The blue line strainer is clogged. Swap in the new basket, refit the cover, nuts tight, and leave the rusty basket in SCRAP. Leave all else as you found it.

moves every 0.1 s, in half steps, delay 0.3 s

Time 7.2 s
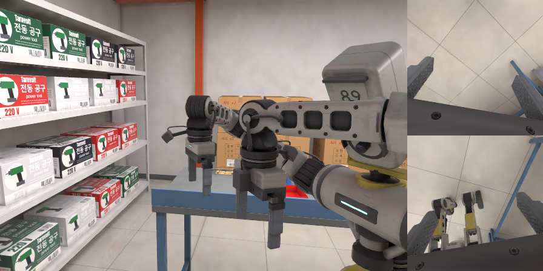C510 R498568438500600500466500594110e529531501 L526568379500600500534500406110e582513333

hold
B501500500
B505500497
B511500493
B517500490
B523500487
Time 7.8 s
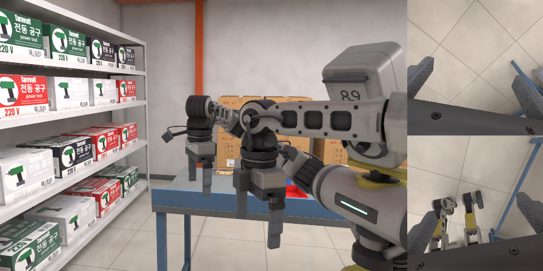C510 R498568438500600500466500594110e529531500 L526568379500600500534500406110e582513333

B528499483
B533499479
L498500501 B538499476
R499500502 B543499474
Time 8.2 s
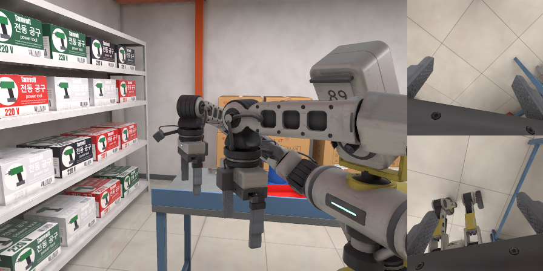C510 R491568439500600500469500595110e525531501 L517568379500600500531500405110e573513331

B548499472
B552499469
B555498466
B559498464
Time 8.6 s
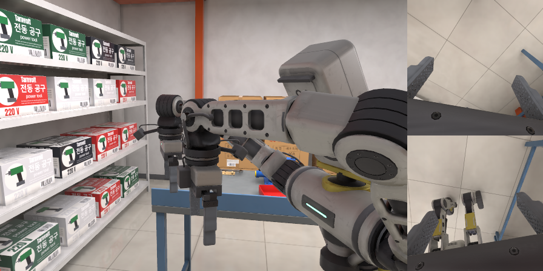C510 R476567444500600500477500597110e515531502 L497567381500600500523500403110e551513330

B562498462
B565498460
B567497459
L499500502 B569497458
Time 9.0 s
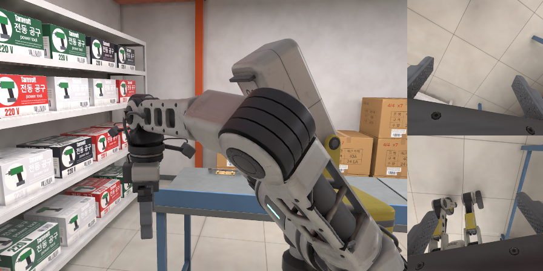C510 R455567451500600500487500599110e501531505 L470567387500600500513500401110e518513330

B570497457
B571497456
B571497456
B572497456
